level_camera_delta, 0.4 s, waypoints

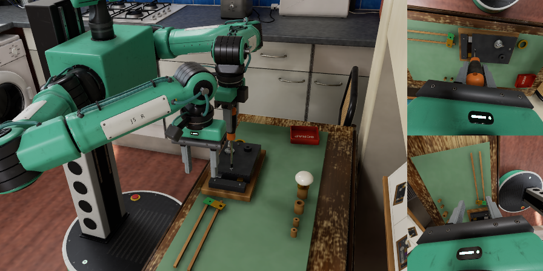R -29 498 694, 1 100 0, -95 1 32, 50. L 50 506 909, 0 100 0, 41 0 91, 31. Base. Camera 1469, -2 51 86, 100 5 0

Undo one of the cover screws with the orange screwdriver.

R500500500 L500503501500586500469 B500500500
